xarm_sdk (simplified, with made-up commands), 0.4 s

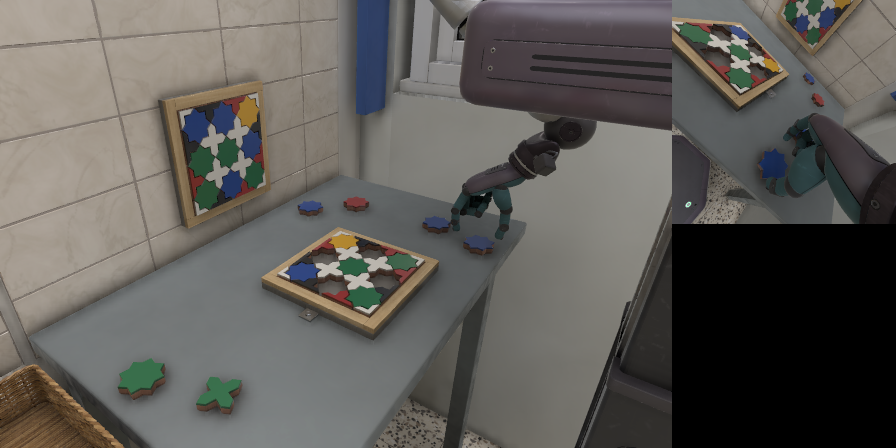R 214 -219 46, 0 1 -100, 98 21 0, 42, tips 15 8 124, 15 86 125, 6 43 74, -10 40 66, -22 39 59. Base. Camera -7 540 449, 52 -71 -47, -81 -59 -1
arm.set_servo_cartesian([213.8, -219.0, 46.1, 179.8, -0.6, 102.2])
arm.set_gripper_position(373)
arm.move_thumb(15.0, 7.7, 124.5)
arm.move_index(15.4, 86.0, 125.4)
arm.move_middle(6.4, 43.5, 74.2)
arm.move_ring(-9.5, 40.4, 65.9)
arm.move_little(-21.6, 39.5, 59.5)
base.move(0.0, 0.0, 0.0)

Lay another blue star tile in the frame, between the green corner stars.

arm.set_servo_cartesian([209.6, -226.8, 37.1, 179.6, -0.2, 101.4])
arm.set_gripper_position(369)
arm.move_thumb(15.0, 7.2, 124.4)
arm.move_index(15.4, 86.5, 125.3)
arm.move_middle(6.4, 43.6, 73.6)
arm.move_ring(-9.5, 40.5, 65.4)
arm.move_little(-21.3, 39.4, 58.9)
